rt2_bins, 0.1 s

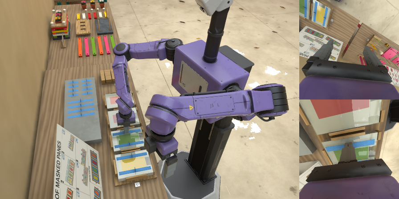R 425 -130 22, 0 -1 -100, -96 28 0, 1. L 520 334 423, 0 0 -100, 0 100 0, 94. Base. Camera 765 673 1054, -38 -63 -68, -87 49 2

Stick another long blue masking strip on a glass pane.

0 127 128 127 128 128 128 255 128 128 128 128 128 128 0 128 128 128
